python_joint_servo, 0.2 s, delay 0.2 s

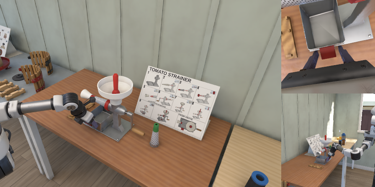R joints -79 78 96 123 121 73 -45, 718 112 55, 42 -1 -91, -2 -100 0, 66. Torso joints 655. Base. Camera 154 -513 814, 71 41 -57, 52 -85 4
arm.servo_j([-1.381, 1.362, 1.676, 2.139, 2.104, 1.281, -0.789])
arm.gripper.move(0.066)
torso.move(0.655)
base.move(0.000, 0.000, 0.000)

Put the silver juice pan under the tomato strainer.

arm.servo_j([-1.435, 1.420, 1.591, 2.240, 2.011, 1.342, -0.807])
